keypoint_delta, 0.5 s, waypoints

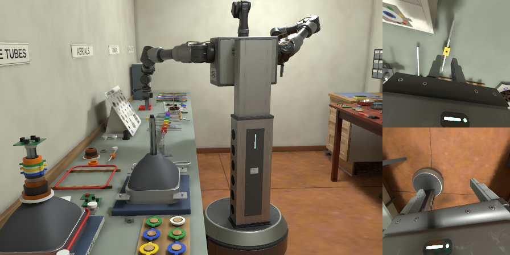R 584 204 2437, 0 100 0, 95 -1 30, 110. L -326 424 2429, 0 100 0, -1 0 100, 25. Base. Camera 516, 0 23 97, 100 2 0

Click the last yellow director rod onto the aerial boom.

R500500500 L504568501499501500499501500 B500500500
